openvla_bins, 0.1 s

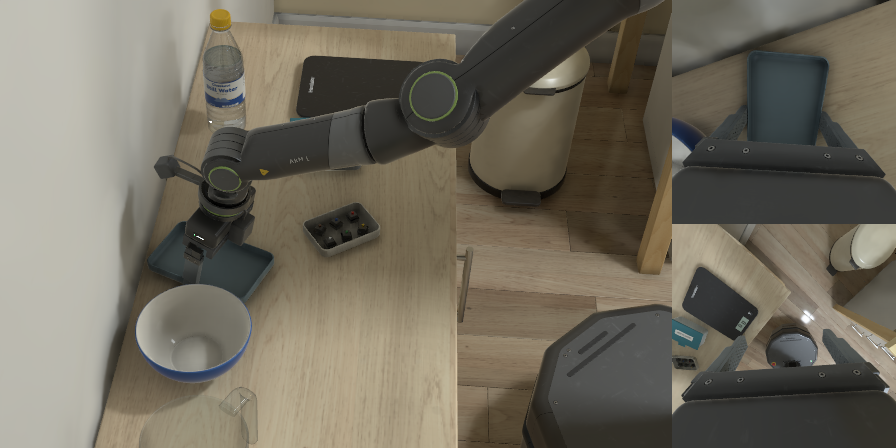R 222 -513 1811, -1 72 70, 76 -45 48, 110. L -177 50 1590, -20 63 75, 45 -62 65, 99. Camera 1172, 2 -71 -70

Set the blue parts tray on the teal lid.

128 128 128 128 128 128 255 131 115 119 129 126 127 204
